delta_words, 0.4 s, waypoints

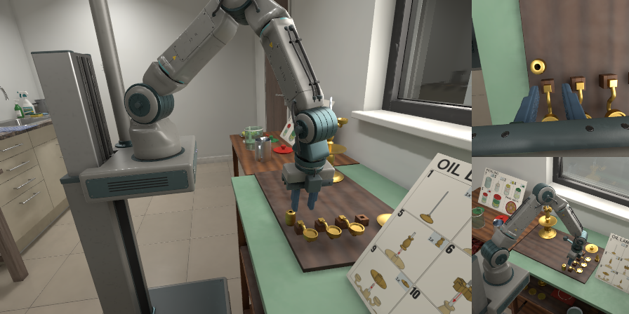R 154 331 555, -3 98 22, 99 0 12, 32. Base. Camera 422, -2 32 95, 100 6 0

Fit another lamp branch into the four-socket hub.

R left 5 down 12 near 8 tipaway 0 B500500500
